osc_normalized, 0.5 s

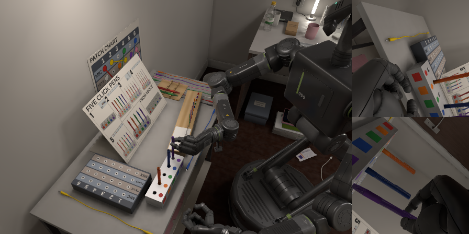R 636 -66 933, 82 -57 2, 57 82 5, 0, tips 15 37 125, 16 58 126, 6 44 66, -10 42 59, -22 41 53. L 659 152 842, -1 -100 -2, -93 0 36, 4, tips 17 -33 107, 18 -61 108, 6 -43 75, -10 -40 66, -21 -39 60. Base. Camera 872 529 1695, -27 -66 -70, -93 37 0

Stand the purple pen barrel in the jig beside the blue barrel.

[-0.001, 0.000, -0.113, 0.000, 0.000, 0.000, 1.00, 0.007, 0.004, 0.000, 0.000, 0.000, 0.000, 0.000, 0.000, 0.000, 0.000, 0.000, 0.000, 0.000, 0.000, 0.000, 0.000, 0.000, 0.000, 0.000, 0.000, 0.000, 0.91, 0.000, 0.000, 0.000, 0.000, 0.000, 0.000, 0.000, 0.000, 0.000, 0.000, 0.000, 0.000, 0.000, 0.000, 0.000, 0.000, 0.000, 0.000]
